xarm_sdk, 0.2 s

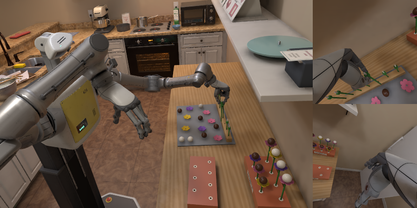R 465 -198 1348, 0 0 -100, 95 -32 0, 104, tips 9 -10 133, 25 112 135, 7 113 135, -11 113 131. L 698 505 1012, 0 0 -100, -95 -31 0, 3, tips 16 -36 134, 18 -62 135, 7 -48 68, -11 -47 60. Base. Camera 754 -713 1776, -31 79 -53, 95 30 -11
right.set_servo_cartesian([464.8, -197.8, 1347.8, 179.9, 0.1, 71.2])
right.set_gripper_position(850)
right.move_thumb(8.8, -10.0, 133.1)
right.move_index(24.9, 112.3, 134.9)
right.move_middle(6.5, 112.7, 135.3)
right.move_ring(-11.4, 113.1, 131.3)
left.set_servo_cartesian([697.9, 504.9, 1012.0, -179.8, -0.2, -72.1])
left.set_gripper_position(28)
left.move_thumb(16.1, -35.6, 133.6)
left.move_index(18.2, -61.8, 134.9)
left.move_middle(6.9, -48.5, 67.8)
left.move_ring(-10.7, -46.6, 60.4)
base.move(0.0, 0.0, 0.0)

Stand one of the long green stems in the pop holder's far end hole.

right.set_servo_cartesian([463.9, -197.6, 1348.2, 179.8, 0.1, 71.2])
right.move_thumb(8.8, -9.9, 133.1)
right.move_index(24.9, 112.2, 134.9)
left.set_servo_cartesian([670.1, 465.2, 1015.6, -179.8, 0.3, -74.1])
left.set_gripper_position(0)
left.move_thumb(18.1, -51.5, 128.6)
left.move_index(20.2, -47.5, 129.4)
left.move_middle(6.8, -47.7, 68.1)
left.move_ring(-10.7, -45.9, 60.8)
